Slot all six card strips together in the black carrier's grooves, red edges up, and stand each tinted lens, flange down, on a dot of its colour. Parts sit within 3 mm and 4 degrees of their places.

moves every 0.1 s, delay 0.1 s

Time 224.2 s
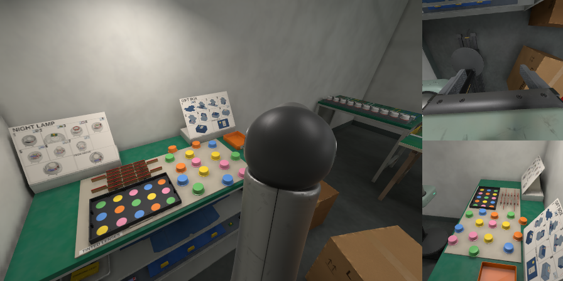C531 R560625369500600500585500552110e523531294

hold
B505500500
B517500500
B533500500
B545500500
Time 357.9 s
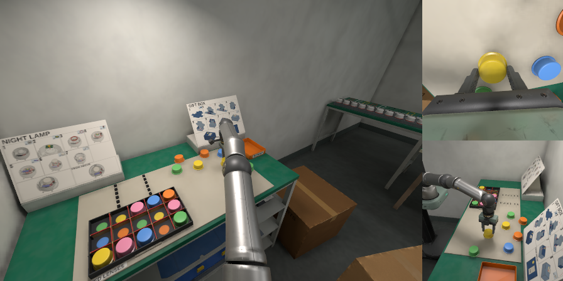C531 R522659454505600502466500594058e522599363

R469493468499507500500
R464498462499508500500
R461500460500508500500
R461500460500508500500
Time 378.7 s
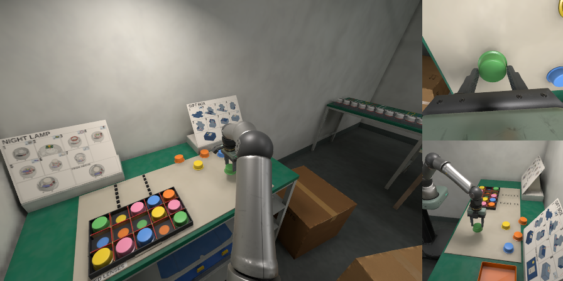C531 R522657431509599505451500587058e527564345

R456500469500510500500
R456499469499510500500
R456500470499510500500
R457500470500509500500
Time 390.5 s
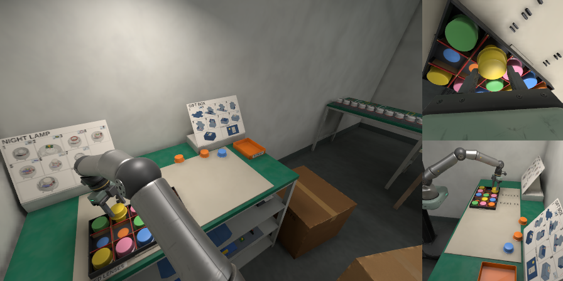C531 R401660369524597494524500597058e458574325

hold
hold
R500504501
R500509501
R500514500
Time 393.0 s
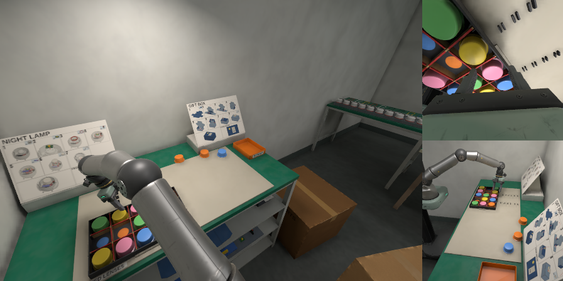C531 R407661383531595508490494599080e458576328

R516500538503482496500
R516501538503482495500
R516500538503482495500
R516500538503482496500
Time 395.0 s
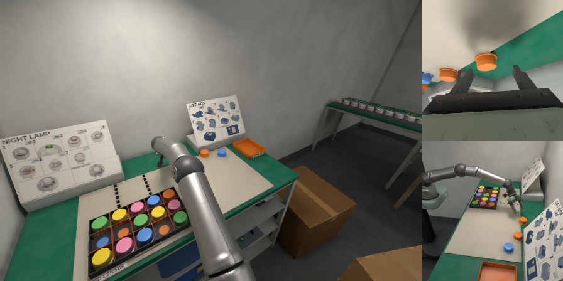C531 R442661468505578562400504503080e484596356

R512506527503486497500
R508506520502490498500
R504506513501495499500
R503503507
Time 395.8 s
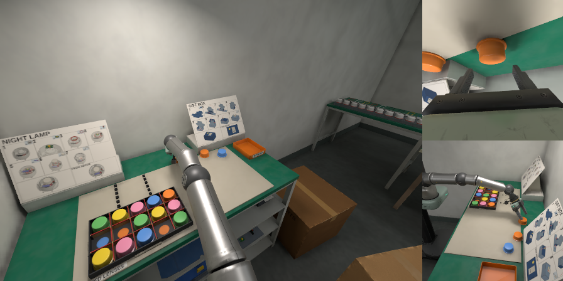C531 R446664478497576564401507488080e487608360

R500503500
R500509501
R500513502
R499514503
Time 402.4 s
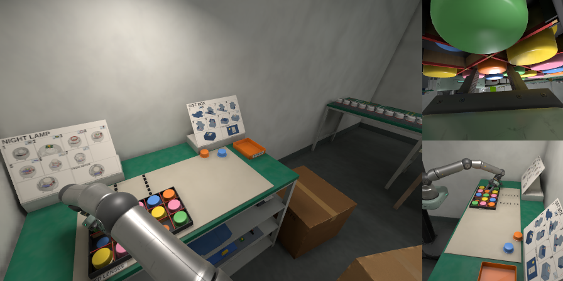C531 R410668353573566482524500597068e441598321

hold
R500498500
R500493500
R501487503500497500500
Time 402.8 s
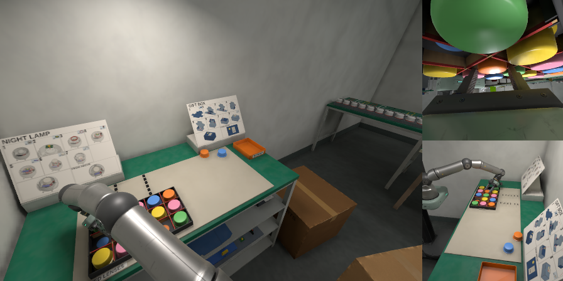C531 R410668353573566482524500597063e441598321

R504482507500492500500
R509484516500488501500
R516491528500486501500
R521497537499485500517
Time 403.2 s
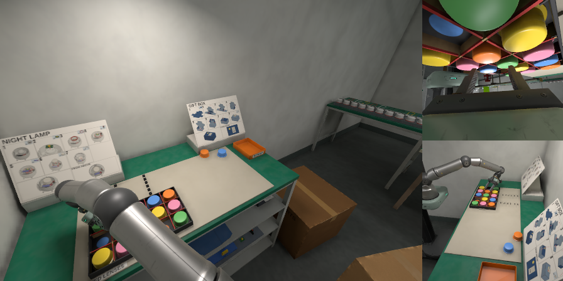C531 R412662356574566490513500599063e443592320

R523499542499485500500e514489512
R525500545500485501500
R526500545500484501500
R525500545500484501500
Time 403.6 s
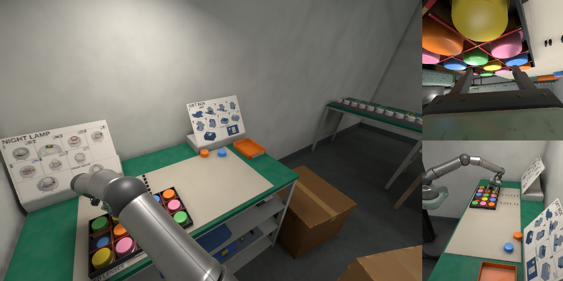C531 R424661377574567509487501599080e450585325

R525499545500484501500
R525500545500485501500
R525500545500485501500
R525500545499484500500
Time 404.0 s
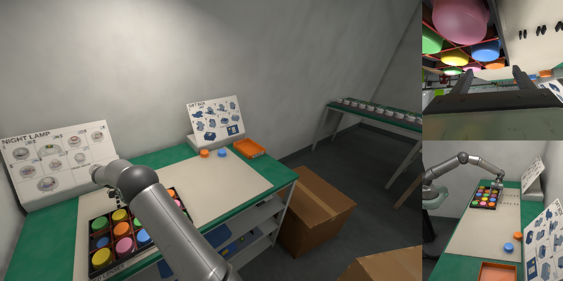C531 R435661397569568526464502593080e457580330

R525499544500484501500
R525500545500485501500
R525500545500485501500
R525500545500484501500
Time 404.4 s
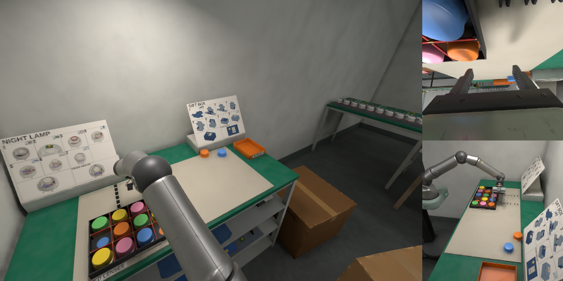C531 R445661415561569539445502584080e463578334

R525499544500484501500
R525500545500485501500
R525500545500485501500
R526500545499484501500
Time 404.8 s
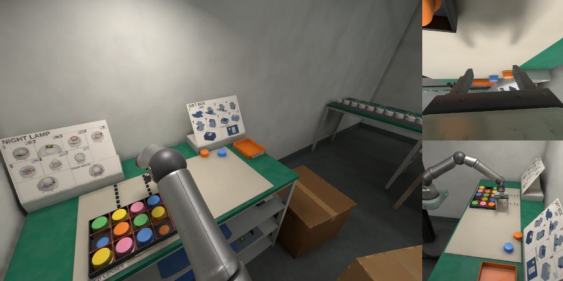C531 R458661438548570553425502566080e475576342

R526500545499484501500
R525500545500484501500
R524500545500485501500
R525500545500485501500
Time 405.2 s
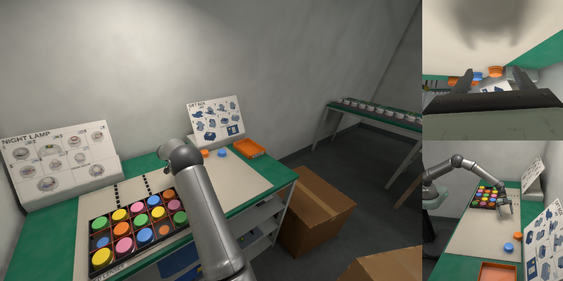C531 R469661458533571562411502546080e487580350

R525501545500484501500
R524500544500484501500
R523500544500485501500
R521501540500486502500
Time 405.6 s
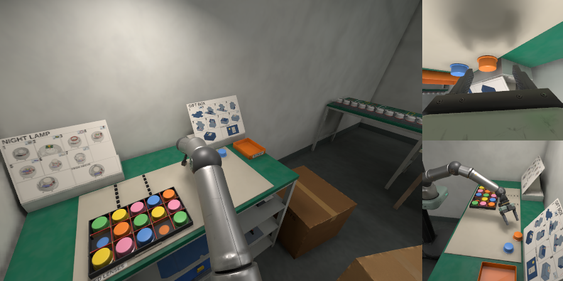C531 R480661478517572568403502523080e501591359

R519504532500488502500
R514505523500491501500
R508505515
R504503508
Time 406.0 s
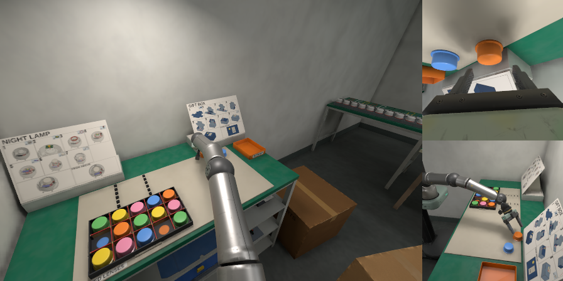C531 R488663490506572569400500508080e508606364

hold
hold
hold
hold
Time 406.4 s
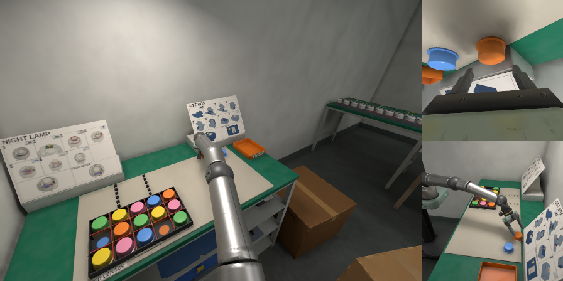C531 R488663492505572569400500508080e508608364

R500507501
R500513502
R500515503
R500513502
R500515503
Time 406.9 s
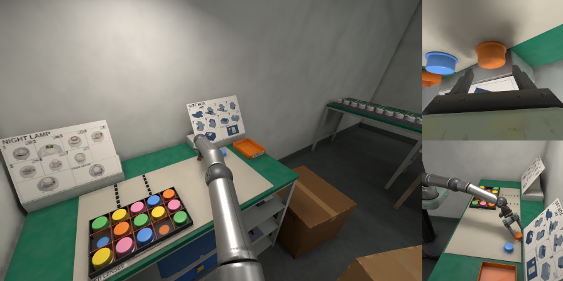C531 R488666493504571570400499507079e507611366

R501516503499500499474
hold
hold
hold
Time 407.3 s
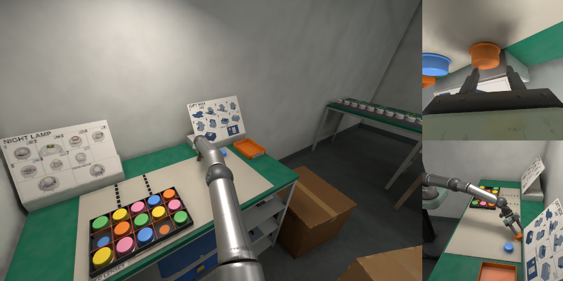C531 R486666494501570571400497504056e508611366

hold
R511515501
hold
hold
R512515501497504496524
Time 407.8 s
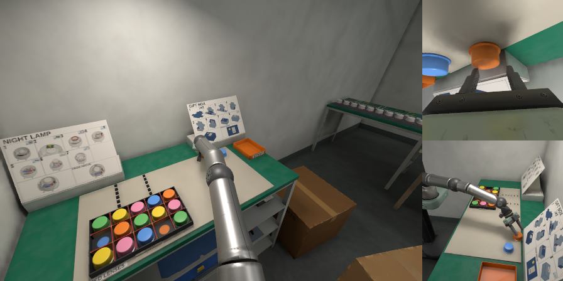C531 R486666493500570571400496504056e508611366

hold
hold
hold
R502512502
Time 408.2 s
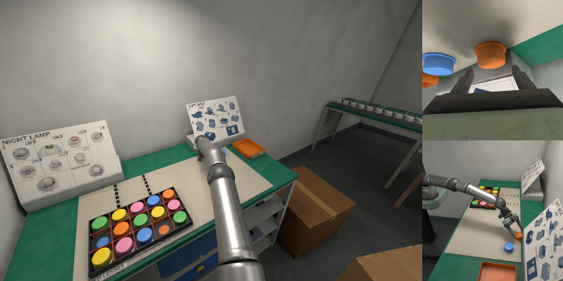C531 R488666493501570571400497505079e509610366

R502507502
R501499502
R501489501
R501485500
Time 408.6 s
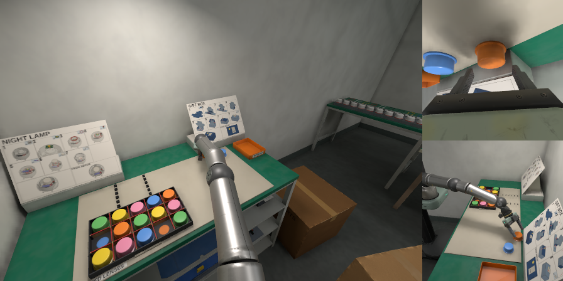C531 R488664492504572569400499506080e508610364

R501492497
R500502497
R500503498
R500502499
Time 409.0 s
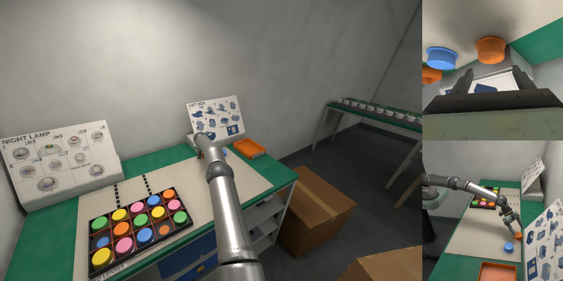C531 R488663492505572569400500507080e508607364

hold
hold
hold
R500506501501500500500
R501513502
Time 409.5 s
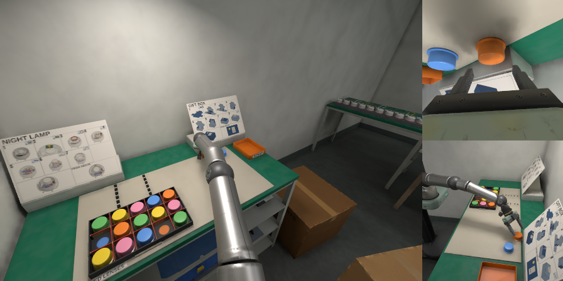C531 R488663492505572569400500507080e508607364

R500515502
R500513503
R500512503
R500513503499501499474
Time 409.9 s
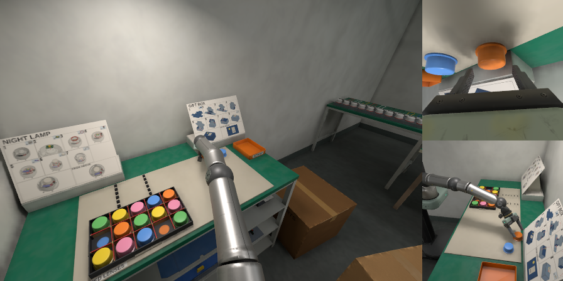C531 R488667493504571571400499507079e508610366

hold
hold
hold
hold
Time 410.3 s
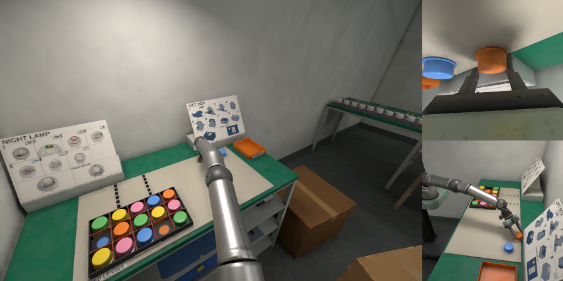C531 R488669493505571570400500507057e507613365

R500503500499500500495
hold
hold
R500496500
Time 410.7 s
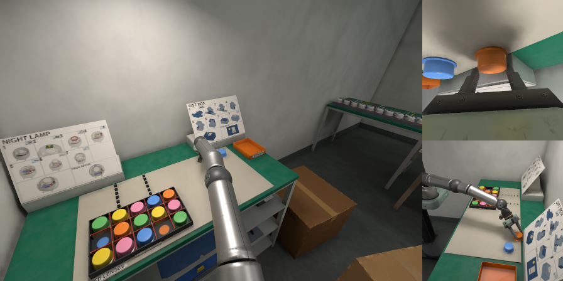C531 R489669493505571570400499508057e507614365

R500488499
R499474496500504500500
R498467492500509500500
R494473481500513500500
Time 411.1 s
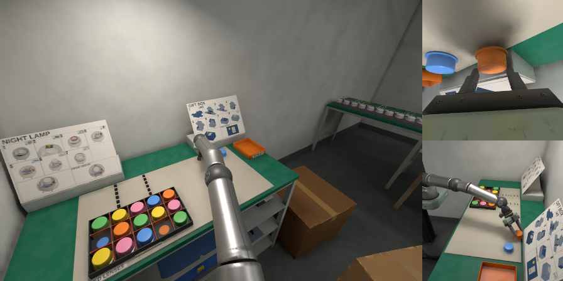C531 R488662492508571570401500512057e505606364

R492483468500517500500e490451486
R489491457500518499500
R488498450499518499500
R487500447499519500500
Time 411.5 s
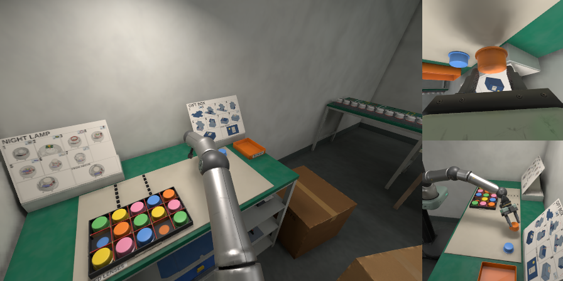C531 R484655476525571566407500536057e499584356

R487500446499519500500
R486501446499519499500
R486501446499519500500
R486501447500519500500
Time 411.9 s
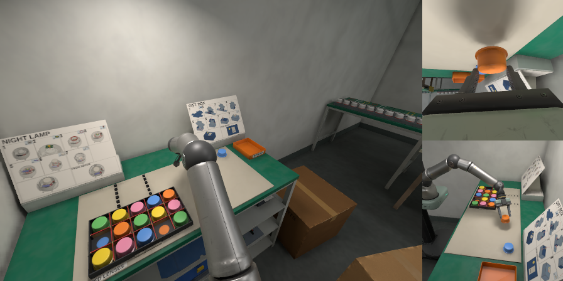C531 R479655456541571557419500558057e490575348

R485500447500519500500
R484501446499519500500
R485501446499519500500
R485501446499518500500
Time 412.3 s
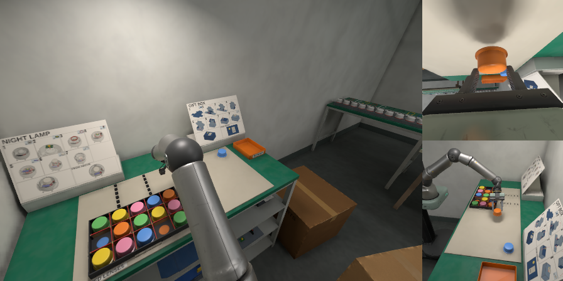C531 R473655432555571544438499579057e482568339

R484501446499518500500
R485501446499519500500
R484501446498519500500
R484501446498519500500
